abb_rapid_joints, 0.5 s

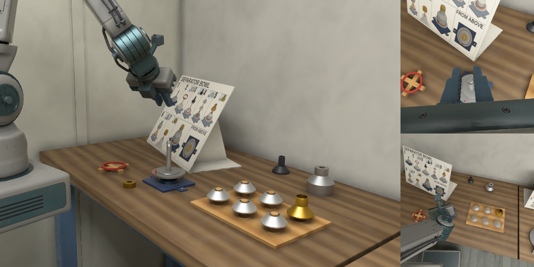R joints -14 7 -51 140 89 43 50, 465 -121 1042, 71 24 -66, 32 -95 0, 17. Torso joints 524. Base. Camera -319 -883 1201, 76 61 -22, 63 -77 3
MoveAbsJ [-13.7,6.5,-51.2,140.0,89.3,42.8,50.3], vmax, fine, tool0;
g_MoveTo 16.6;
Set_torso [524.0];
Set_base [0.0,0.0,0.0];

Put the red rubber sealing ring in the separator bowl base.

MoveAbsJ [-14.4,10.7,-49.0,141.0,93.9,44.2,43.3], vmax, fine, tool0;
Set_base [0.1,0.0,0.0];
